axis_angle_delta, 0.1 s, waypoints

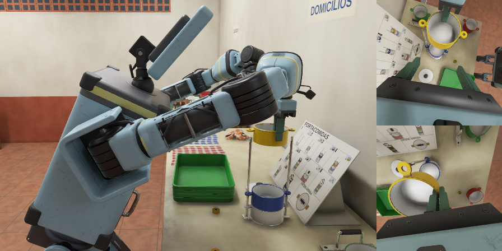R 527 -66 314, 0 0 -100, 7 -100 0, 4. L 518 112 372, 1 -53 -85, -100 -1 0, 90. Base. Camera 189 -928 580, 7 97 -25, 100 -7 0

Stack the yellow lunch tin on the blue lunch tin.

right position: 0.0 0.1 -1.1; rotation: 0.98 -0.07 0.18 0.1; gripper: 0.0
left position: 0.0 0.0 0.1
base: 0.0 0.0 0.0
